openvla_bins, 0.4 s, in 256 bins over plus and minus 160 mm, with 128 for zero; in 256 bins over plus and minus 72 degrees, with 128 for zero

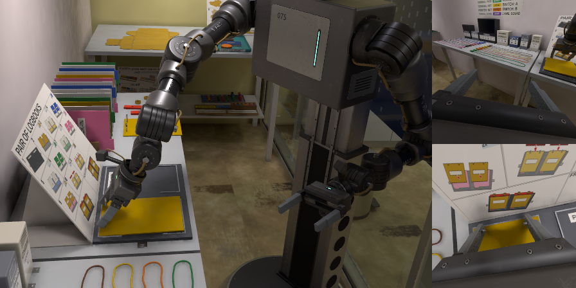R -289 173 1232, -58 75 32, -14 -49 86, 85. L 202 174 1146, -78 39 -48, -59 -23 77, 110. Base. Camera 1616, 5 -89 -46

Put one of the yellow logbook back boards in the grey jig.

129 129 130 125 127 130 162 128 128 128 128 128 128 255 128 128 128
